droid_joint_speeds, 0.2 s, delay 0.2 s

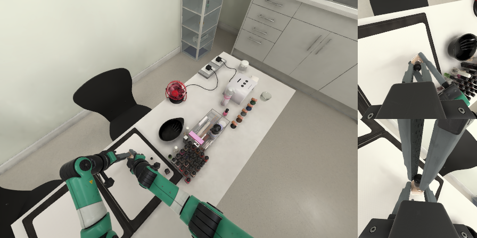R joints -41 35 44 -10 -31 -19, 475 180 75, 62 42 -66, 76 -51 39, 29. L joints 9 27 83 -160 96 -167, 462 192 115, 27 -30 -91, 25 -89 37, 17. Torso joints 286. Base. Camera 261 -18 763, 44 -13 -89, -28 -96 0

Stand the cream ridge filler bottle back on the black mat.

[0.00, 0.00, 0.00, 0.00, 0.00, 0.00, 1.00, 0.00, 0.00, 0.00, 0.00, 0.00, 0.00, 1.00, 0.000, 0.000, 0.000, 0.00]
